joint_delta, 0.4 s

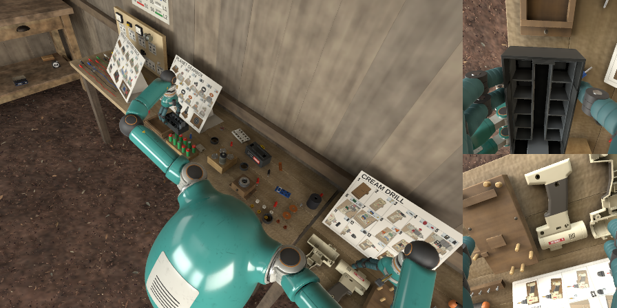R joints 119 138 -60 121 122 -112 -56, 257 -466 223, 0 0 -100, 27 96 0, 126, tips 0 -75 146, 12 74 147, -12 74 147. L joints 115 130 -82 85 -74 101 -18, 312 650 157, 0 -1 -100, 100 -1 0, 64, tips 0 42 145, 12 -39 146, -12 -38 147. Torso joints 357. Base. Camera -330 -248 1075, 55 41 -73, 68 -72 11

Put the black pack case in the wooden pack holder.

R500499501501501500502500t500500500 L500501498500501499498486t500483498i500514498m500513498 B490524500
